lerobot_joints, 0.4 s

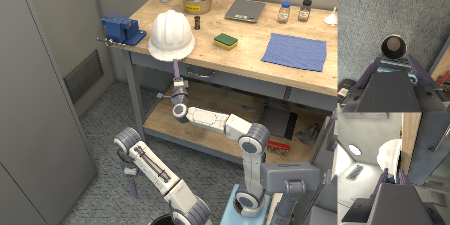R joints 6 -1 100 64 -58 22, 722 -421 657, 49 -82 29, 15 -24 -96, 31. L joints -17 19 47 0 114 34, 653 73 478, 0 0 -100, 29 -96 0, 80. Torso joints 115. Camera 239 538 1420, 35 -62 -70, -90 -43 -6
{"right_j1.pos": 6.3, "right_j2.pos": -0.6, "right_j3.pos": 99.6, "right_j4.pos": 64.0, "right_j5.pos": -58.4, "right_j6.pos": 22.4, "right_grip.pos": 39, "left_j1.pos": -16.6, "left_j2.pos": 18.6, "left_j3.pos": 47.1, "left_j4.pos": 0.1, "left_j5.pos": 114.2, "left_j6.pos": 33.8, "left_grip.pos": 100, "t1.pos": 114.5}

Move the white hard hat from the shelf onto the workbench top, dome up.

{"right_j1.pos": 5.1, "right_j2.pos": -1.4, "right_j3.pos": 100.4, "right_j4.pos": 64.6, "right_j5.pos": -59.6, "right_j6.pos": 21.8, "right_grip.pos": 39, "left_j1.pos": -16.6, "left_j2.pos": 18.6, "left_j3.pos": 47.1, "left_j4.pos": 0.1, "left_j5.pos": 114.2, "left_j6.pos": 33.8, "left_grip.pos": 100, "t1.pos": 114.5}
